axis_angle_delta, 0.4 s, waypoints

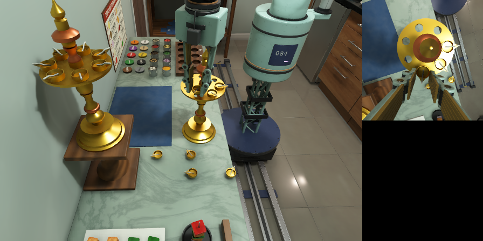R 592 -494 288, 2 0 -100, 44 90 0, 34. Camera 1197 -564 726, -71 2 -70, 3 100 1

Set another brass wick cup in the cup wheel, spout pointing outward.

position: -0.1 0.0 -0.3; rotation: 0.42 0.90 0.13 0.7; gripper: 0.0
